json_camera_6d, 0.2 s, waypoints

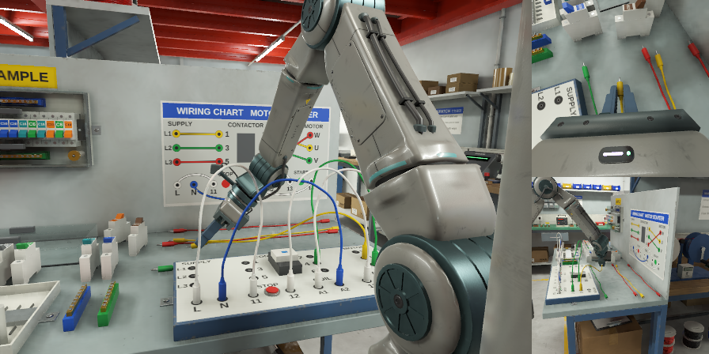R -147 145 740, -69 72 7, -3 -13 99, 11. Base. Camera 292, 2 -99 -14
{"arm": {"position": [-0.147, 0.145, 0.740], "rotation": [-0.728, -0.677, -0.111, -0.031, -0.130, 0.991], "gripper": 0.011}, "base": [0.000, 0.000, 0.000]}

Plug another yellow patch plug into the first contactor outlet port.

{"arm": {"position": [-0.140, 0.133, 0.738], "rotation": [-0.881, -0.460, -0.110, -0.053, -0.135, 0.989], "gripper": 0.000}, "base": [0.000, 0.000, 0.000]}
